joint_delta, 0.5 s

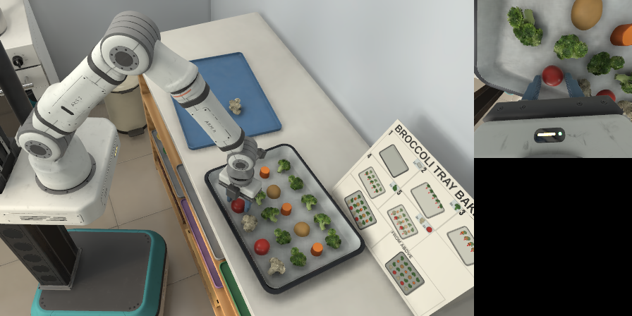R joints 7 36 111 0 32 -64, 555 -60 30, 0 0 -100, 83 -55 0, 49. Torso joints 534. Base. Camera 514 -705 1030, 3 63 -78, 100 0 4

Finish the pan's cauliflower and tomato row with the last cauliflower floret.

R424423503499573587518 B500500500
